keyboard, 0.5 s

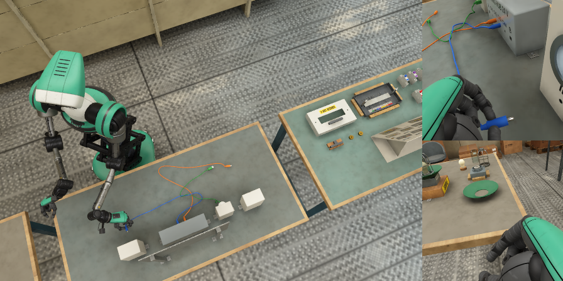R -893 1782 265, -4 71 -71, -100 -3 2, 6, tips 15 32 125, 16 62 125, 6 44 74, -10 40 66, -21 39 59. L -499 1907 215, 18 90 -40, -91 1 -40, 1, tips 18 -34 107, 19 -56 108, 7 -44 64, -10 -43 57, -21 -41 52. Base. Camera 1948, -1 93 37, 100 1 0

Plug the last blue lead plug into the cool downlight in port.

R> x1 L> d16 f10 s27 i1 q3 x1 thumb 0 -1 -2 index 0 1 -1 middle 0 0 1 ring 0 1 0
